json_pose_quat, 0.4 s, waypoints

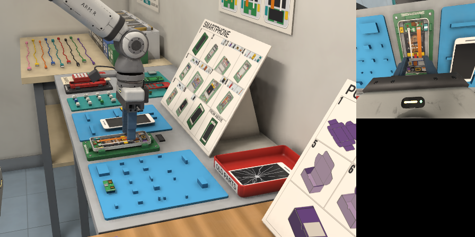R 499 31 43, -8 -5 -100, -3 100 -5, 44. Base. Camera 309 -1012 492, 27 89 -37, 96 -30 0
{"arm": {"position": [0.499, 0.031, 0.043], "rotation": [0.040, 0.012, -0.999, 0.026], "gripper": 0.044}, "base": [0.000, 0.000, 0.000]}

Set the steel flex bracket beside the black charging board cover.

{"arm": {"position": [0.498, 0.032, 0.035]}, "base": [0.001, 0.000, 0.000]}
